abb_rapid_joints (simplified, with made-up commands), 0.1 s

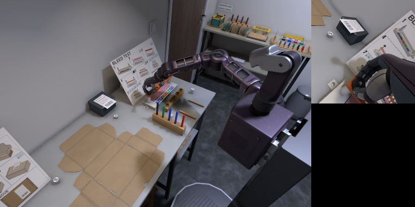R joints 99 17 -113 75 -97 40 -145, 620 20 111, 0 0 -100, 86 52 0, 20, tips 13 24 104, 20 56 105, 4 56 104, -8 34 51, -17 33 46. Torso joints 711. Base. Camera -57 574 843, 54 -49 -69, -65 -76 3
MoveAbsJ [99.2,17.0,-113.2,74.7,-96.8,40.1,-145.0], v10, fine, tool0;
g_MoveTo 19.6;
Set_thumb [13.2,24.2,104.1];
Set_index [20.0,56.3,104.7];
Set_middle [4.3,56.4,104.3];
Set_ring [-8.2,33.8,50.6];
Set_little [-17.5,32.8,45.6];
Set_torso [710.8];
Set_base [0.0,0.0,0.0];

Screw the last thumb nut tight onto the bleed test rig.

MoveAbsJ [100.7,15.7,-115.3,76.3,-102.8,42.6,-130.7], v100, fine, tool0;
g_MoveTo 4.7;
Set_thumb [15.7,52.4,92.1];
Set_index [18.0,42.8,99.9];
Set_middle [4.3,44.1,99.1];
Set_ring [-8.2,33.9,49.4];
Set_little [-17.3,32.8,44.0];
Set_base [0.1,0.1,0.0];
